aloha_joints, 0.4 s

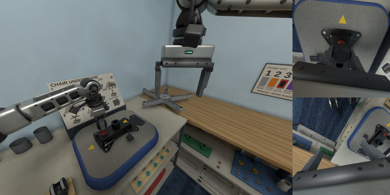R joints 134 25 -102 90 -51 98 -117, 395 -84 432, 0 0 -100, 0 100 0, 110. L joints 80 44 -73 85 -98 98 168, 509 246 195, 1 -1 -100, 79 62 1, 46. Torso joints 385. Base. Head 2 27. Camera 131 3 547, 89 3 -46, 3 -100 0
[1.391, 0.766, -1.281, 1.492, -1.718, 1.710, 2.930, 0.42, 2.339, 0.434, -1.787, 1.564, -0.882, 1.706, -2.040, 1.00, 0.385, 0.000, 0.000, 0.000, 0.031, 0.474]

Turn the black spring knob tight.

[1.395, 0.763, -1.286, 1.484, -1.714, 1.708, 2.743, 0.38, 2.339, 0.433, -1.787, 1.563, -0.882, 1.706, -2.041, 1.00, 0.385, 0.000, 0.000, 0.000, 0.031, 0.474]
